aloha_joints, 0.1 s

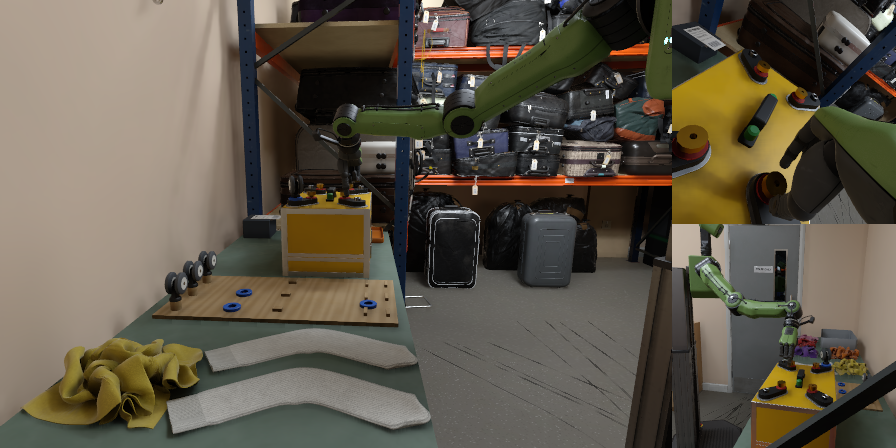R joints 36 47 46 -89 85, 430 -679 238, 0 0 -100, -43 -90 0, 21, tips 10 20 124, 15 68 125, 7 44 74, -10 40 66. Torso joints 890. Base. Camera 818 463 391, -29 -93 -20, -95 30 0
[0.621, 0.829, 0.811, -1.558, 1.476, 0.22, 0.010, 0.020, 0.124, 0.015, 0.068, 0.125, 0.007, 0.044, 0.074, -0.010, 0.040, 0.066, 0.890, 0.000, 0.000, 0.000]

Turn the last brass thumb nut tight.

[0.636, 0.829, 0.779, -1.476, 1.456, 0.08, 0.016, 0.026, 0.124, 0.015, 0.069, 0.126, 0.007, 0.044, 0.074, -0.010, 0.040, 0.066, 0.890, 0.000, 0.000, 0.000]
